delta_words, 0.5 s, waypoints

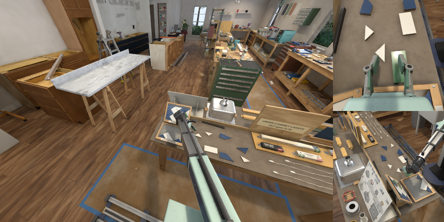R 253 813 630, 66 72 -23, -36 3 -93, 49. Base. Camera 1685, 0 66 75, 100 0 0

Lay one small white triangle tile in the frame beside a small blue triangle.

R right 50 down 11 away 17 tipnear 3 cw 1 tipright 5 B500500500
